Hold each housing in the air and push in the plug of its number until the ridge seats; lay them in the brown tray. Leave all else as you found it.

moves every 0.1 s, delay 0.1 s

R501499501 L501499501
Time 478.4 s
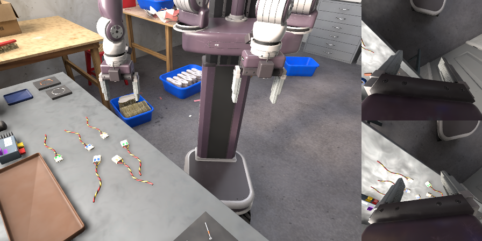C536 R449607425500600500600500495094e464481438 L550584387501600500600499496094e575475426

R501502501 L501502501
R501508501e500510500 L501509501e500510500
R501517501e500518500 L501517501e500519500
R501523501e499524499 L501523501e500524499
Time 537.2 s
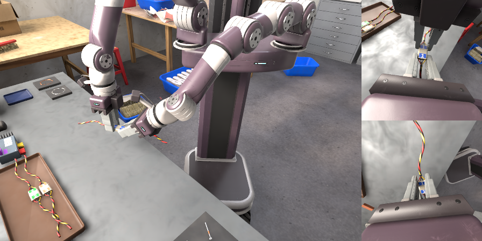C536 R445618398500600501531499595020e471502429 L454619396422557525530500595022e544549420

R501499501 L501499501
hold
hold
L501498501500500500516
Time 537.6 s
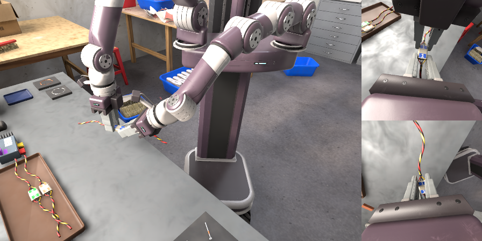C536 R445618398500600501532499595020e470502428 L454619396422557525530500595022e544549420

hold
hold
hold
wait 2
L507489500500500500540
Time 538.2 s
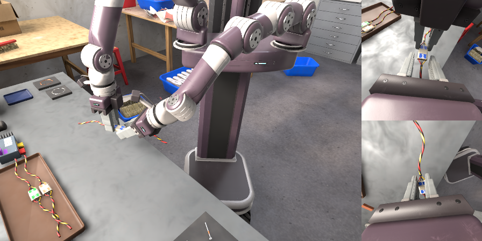C536 R445618398500600501532499595020e470502428 L454619396422557525530500595038e544549420

R499500501499500500500 L512478498500500500540
R488505500497501501500 L518470495500500500540
R476509497495503503500 L522470495500500500523
R467508484492507506500 L521475495
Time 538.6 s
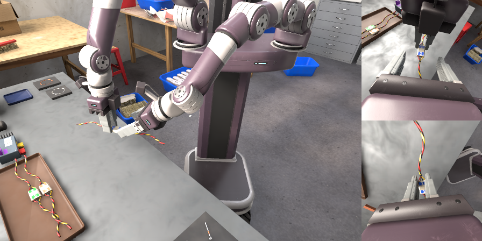C536 R442620398500600498533502595020e469503429 L459610394422557525530500595093e546540419

R464503470488510509500 L517481496
R464499461486510509500 L511490498
R464497458486510509500 L505495500
R464497457486510509500
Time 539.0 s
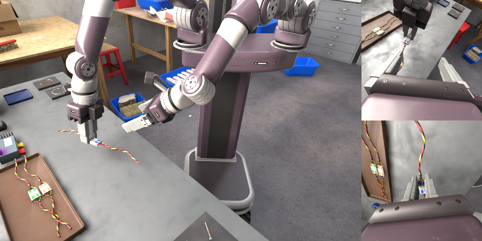C536 R426622385488598484543520588020e464509427 L465604393422557525530500595094e550530418

R464496457486510509500
R464496458486510509500
R464495458487510509500
R464495458487510509500
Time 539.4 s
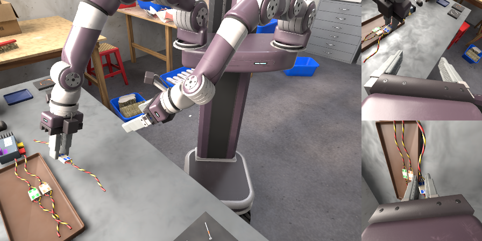C536 R411622367473591469552541575020e461518423 L465604393422557525530500595094e550530417

R464495458486510510500
R465498459485510510500
R468503463486510509500
R478512474491507507500
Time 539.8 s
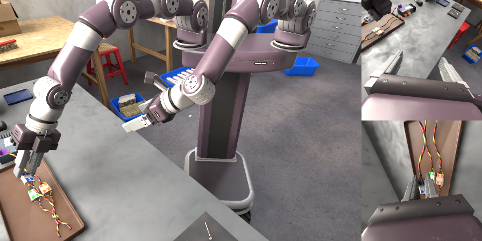C536 R395622350457580458555560558020e459533418 L465604393422557525530500595094e550530417

R488520486
R496520495498500502500
R500515499
R501509500499500500500
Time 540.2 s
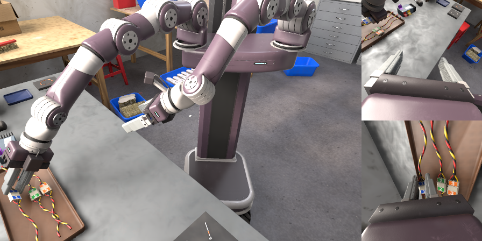C536 R390630345452576456555565553020e458550416 L465604393422557525530500595094e550529418

R502506501
hold
hold
hold
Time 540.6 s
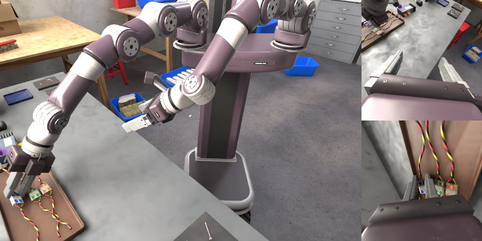C536 R390633344452576455555565552020e458554416 L465604393422557525530500595094e550530417

hold
hold
R501499501500500500510
R501499501500500500507
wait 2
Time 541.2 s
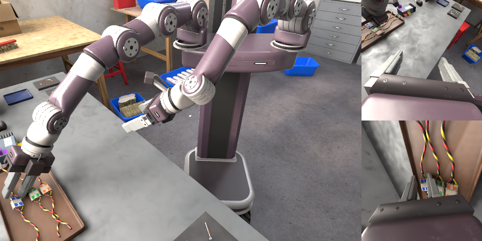C536 R390633344452576456555565552027e458555416 L465604393422557525530500595094e550530417

R502498502
hold
hold
hold
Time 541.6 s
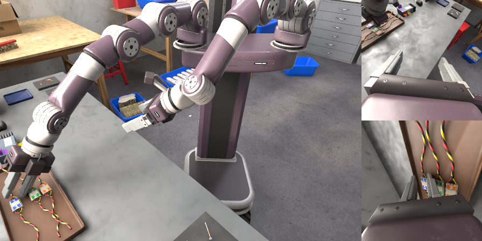C536 R390633344452576456555565552027e458554416 L465604393422557525530500595094e550530417

R507487507
R513476513500500501500
R518466519
R523464523
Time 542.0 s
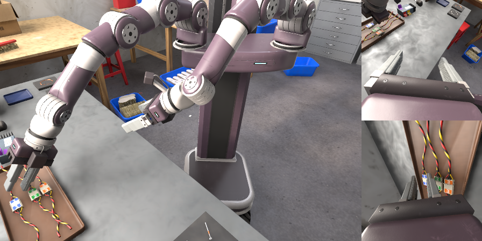C536 R393627347452575455554566552027e459545417 L465604393422557525530499595094e550530417

R524464525
R523467524
R520474521
R516481516
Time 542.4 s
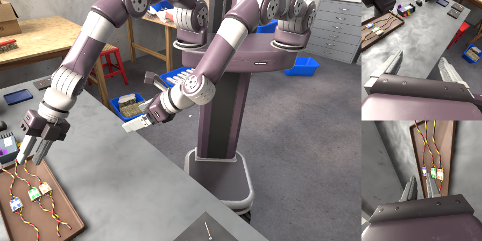C536 R402612357452575455554566552027e465527424 L465604393422557525530499595094e550530417

R509489510
hold
hold
hold
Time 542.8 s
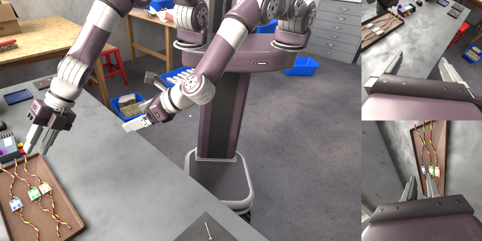C536 R405609360452576455555566552027e469521428 L465604393422557525530500595094e550530417

R502499501500500500540
R502498501500500500540
R502498501500500500540
R502499501500500500527
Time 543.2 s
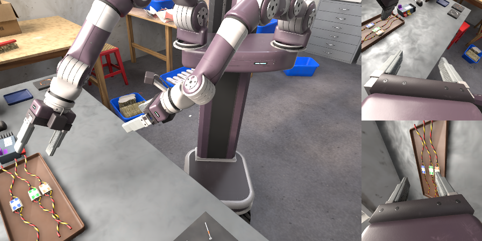C536 R405608360452576455555565552078e469521428 L465604393422557525530500595094e550530417

hold
hold
hold
hold
